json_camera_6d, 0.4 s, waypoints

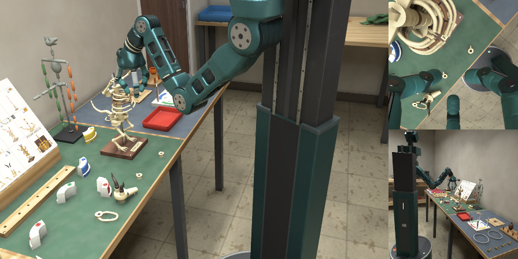R -208 -136 1321, 3 85 52, 97 10 -22, 36, tips 0 -27 152, 23 13 152, -23 13 152. Base. Camera 1592, -4 -87 -50
{"arm": {"position": [-0.208, -0.136, 1.321], "rotation": [0.235, -0.512, 0.826, 0.971, 0.096, -0.217], "gripper": 0.036, "thumb": [0.000, -0.027, 0.152], "index": [0.023, 0.013, 0.152], "middle": [-0.023, 0.013, 0.152]}, "base": [0.000, 0.000, 0.000]}

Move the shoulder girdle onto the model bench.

{"arm": {"position": [-0.268, -0.218, 1.323], "rotation": [0.307, -0.489, 0.817, 0.951, 0.129, -0.280], "gripper": 0.036, "thumb": [0.000, -0.027, 0.152], "index": [0.022, 0.013, 0.152], "middle": [-0.023, 0.013, 0.152]}, "base": [0.000, 0.000, 0.001]}
